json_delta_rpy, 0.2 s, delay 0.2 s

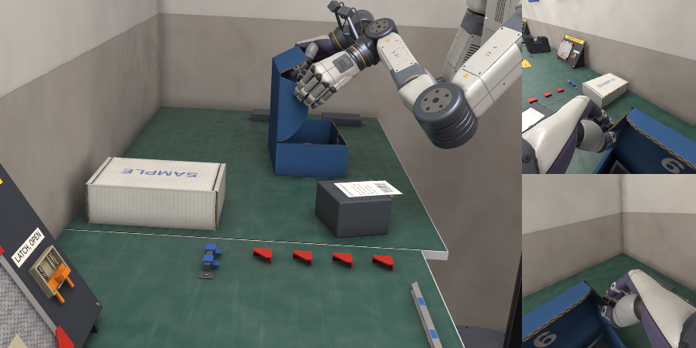R 579 -208 203, 54 43 -73, 64 -77 2, 0, tips 17 38 124, 22 53 126, 4 49 125, -12 47 121, -27 49 109. L 558 44 204, 60 -34 -73, -51 -86 -2, 0, tips 15 -38 124, 20 -53 126, 4 -50 125, -12 -49 120, -28 -49 110. Camera 615 1524 520, 2 -94 -33, -100 -3 5

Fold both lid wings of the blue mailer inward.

{"right": {"position": {"x": -1.2, "y": -1.8, "z": 1.2}, "rotation": {"roll": -0.1, "pitch": 0.1, "yaw": 0.7}, "grip": 0.02, "thumb": {"thumb_x": 2.0, "thumb_y": -8.1, "thumb_z": 2.0}, "index": {"index_x": 0.9, "index_y": 7.2, "index_z": 2.0}, "middle": {"middle_x": 0.0, "middle_y": 4.0, "middle_z": 0.1}, "ring": {"ring_x": -0.5, "ring_y": 2.8, "ring_z": 0.0}, "little": {"little_x": 0.1, "little_y": 3.1, "little_z": 0.0}}, "left": {"position": {"x": -1.9, "y": 1.6, "z": 0.7}, "thumb": {"thumb_x": 1.0, "thumb_y": 11.1, "thumb_z": 2.1}, "index": {"index_x": 0.0, "index_y": -9.4, "index_z": 2.2}, "middle": {"middle_x": -0.1, "middle_y": -3.4, "middle_z": 0.5}, "ring": {"ring_x": 0.0, "ring_y": -2.9, "ring_z": 0.0}, "little": {"little_x": 0.0, "little_y": -3.0, "little_z": 0.0}}}
